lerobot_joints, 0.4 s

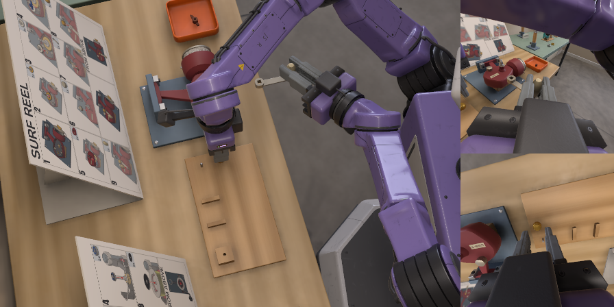R joints 134 30 66 88 89 114 5, 498 -123 59, 0 0 -100, -15 99 0, 30. L joints 151 3 78 118 -124 -50 132, 350 -232 146, 63 -75 -17, -77 -64 0, 16. Torso joints 465. Base. Camera 491 477 1321, -1 -42 -91, -100 8 -3
{"right_j1.pos": 133.5, "right_j2.pos": 29.7, "right_j3.pos": 66.5, "right_j4.pos": 87.8, "right_j5.pos": 89.3, "right_j6.pos": 113.7, "right_j7.pos": 5.2, "right_grip.pos": 31, "left_j1.pos": 151.3, "left_j2.pos": 3.5, "left_j3.pos": 77.8, "left_j4.pos": 117.9, "left_j5.pos": -124.1, "left_j6.pos": -50.4, "left_j7.pos": 132.2, "left_grip.pos": 18, "t1.pos": 464.7, "forward.pos": 0.0, "left.pos": 0.0, "turn_left.pos": 0.0}

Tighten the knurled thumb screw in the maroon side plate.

{"right_j1.pos": 130.5, "right_j2.pos": 31.9, "right_j3.pos": 66.7, "right_j4.pos": 92.1, "right_j5.pos": 88.6, "right_j6.pos": 108.5, "right_j7.pos": 9.8, "right_grip.pos": 31, "left_j1.pos": 151.3, "left_j2.pos": 3.5, "left_j3.pos": 77.8, "left_j4.pos": 117.9, "left_j5.pos": -124.2, "left_j6.pos": -50.4, "left_j7.pos": 132.2, "left_grip.pos": 0, "t1.pos": 464.7, "forward.pos": 0.0, "left.pos": 0.0, "turn_left.pos": 0.0}
